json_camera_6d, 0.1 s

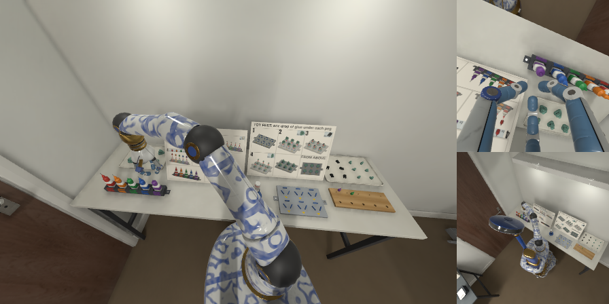R -342 83 687, 0 71 71, -97 -18 18, 21, tips 0 -19 147, 16 9 147, -16 9 146. Base. Camera 1508, 0 -69 -73
{"arm": {"position": [-0.342, 0.083, 0.687], "rotation": [-0.254, 0.685, -0.683, -0.967, -0.182, 0.177], "gripper": 0.021, "thumb": [0.000, -0.019, 0.147], "index": [0.016, 0.009, 0.147], "middle": [-0.016, 0.009, 0.146]}, "base": [0.000, 0.000, 0.000]}

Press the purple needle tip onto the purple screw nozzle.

{"arm": {"position": [-0.313, 0.081, 0.687], "rotation": [-0.242, 0.688, -0.684, -0.970, -0.174, 0.169], "gripper": 0.021, "thumb": [0.000, -0.019, 0.147], "index": [0.016, 0.010, 0.147], "middle": [-0.016, 0.009, 0.146]}, "base": [0.000, 0.000, 0.000]}
